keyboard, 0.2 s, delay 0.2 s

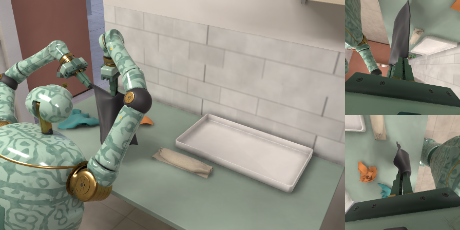R -215 628 1252, -1 100 0, -32 -1 -95, 5. L -344 651 1375, 68 57 -46, 56 0 83, 3. Base. Camera 972, 1 50 87, 100 -2 0

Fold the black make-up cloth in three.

R> f7 w3 x1 L> r26 s3 i2 j3
